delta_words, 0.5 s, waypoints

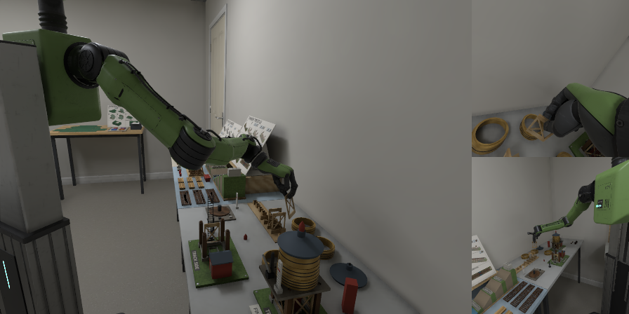R 188 343 816, 33 94 -5, 80 -31 -52, 0, tips 15 39 124, 23 54 125, 6 54 125, -10 38 59. Base. Camera 524, 1 26 97, 100 -3 0

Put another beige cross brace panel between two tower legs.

R near 1 tipaway 0t501510496i499496499m500495498r500501499 B500500372
